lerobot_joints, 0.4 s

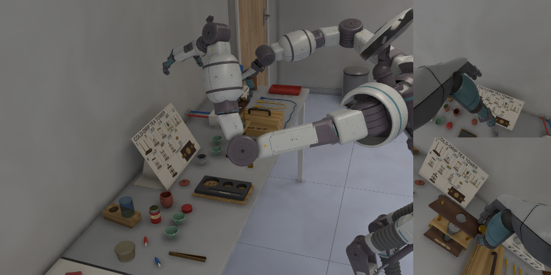R joints 136 25 -107 88 84 -50 37, 851 51 277, 0 -1 -100, 85 53 -1, 31, tips 22 33 153, 33 84 154, 9 84 154. L joints 99 52 -11 101 41 -109 77, 755 506 604, 54 -34 -77, -53 -85 0, 119, tips 21 14 152, 30 -130 154, 6 -130 154. Torso joints 406. Base. Camera -613 1603 1189, 67 -58 -47, -68 -72 -8
{"right_j1.pos": 135.5, "right_j2.pos": 25.1, "right_j3.pos": -106.7, "right_j4.pos": 87.7, "right_j5.pos": 83.5, "right_j6.pos": -50.2, "right_j7.pos": 36.6, "right_grip.pos": 26, "right_thumb_x.pos": 21.7, "right_thumb_y.pos": 33.0, "right_thumb_z.pos": 152.5, "right_index_x.pos": 33.3, "right_index_y.pos": 84.3, "right_index_z.pos": 154.3, "right_middle_x.pos": 9.2, "right_middle_y.pos": 84.4, "right_middle_z.pos": 154.0, "left_j1.pos": 98.6, "left_j2.pos": 52.0, "left_j3.pos": -11.4, "left_j4.pos": 101.3, "left_j5.pos": 41.4, "left_j6.pos": -109.4, "left_j7.pos": 77.4, "left_grip.pos": 100, "left_thumb_x.pos": 21.4, "left_thumb_y.pos": 13.5, "left_thumb_z.pos": 151.9, "left_index_x.pos": 29.9, "left_index_y.pos": -129.6, "left_index_z.pos": 153.6, "left_middle_x.pos": 5.8, "left_middle_y.pos": -130.1, "left_middle_z.pos": 154.5, "t1.pos": 405.9, "forward.pos": 0.0, "left.pos": 0.0, "turn_left.pos": 0.0}

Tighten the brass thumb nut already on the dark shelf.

{"right_j1.pos": 124.0, "right_j2.pos": 25.7, "right_j3.pos": -90.1, "right_j4.pos": 77.9, "right_j5.pos": 101.6, "right_j6.pos": -56.6, "right_j7.pos": -14.4, "right_grip.pos": 29, "right_thumb_x.pos": 21.6, "right_thumb_y.pos": 30.7, "right_thumb_z.pos": 152.7, "right_index_x.pos": 33.6, "right_index_y.pos": 85.3, "right_index_z.pos": 154.3, "right_middle_x.pos": 9.2, "right_middle_y.pos": 85.6, "right_middle_z.pos": 154.1, "left_j1.pos": 98.9, "left_j2.pos": 52.0, "left_j3.pos": -11.5, "left_j4.pos": 101.1, "left_j5.pos": 41.4, "left_j6.pos": -109.5, "left_j7.pos": 77.3, "left_grip.pos": 100, "left_thumb_x.pos": 21.4, "left_thumb_y.pos": 13.5, "left_thumb_z.pos": 151.9, "left_index_x.pos": 29.9, "left_index_y.pos": -129.6, "left_index_z.pos": 153.6, "left_middle_x.pos": 5.8, "left_middle_y.pos": -130.1, "left_middle_z.pos": 154.5, "t1.pos": 404.3, "forward.pos": 0.0, "left.pos": 0.0, "turn_left.pos": 0.0}
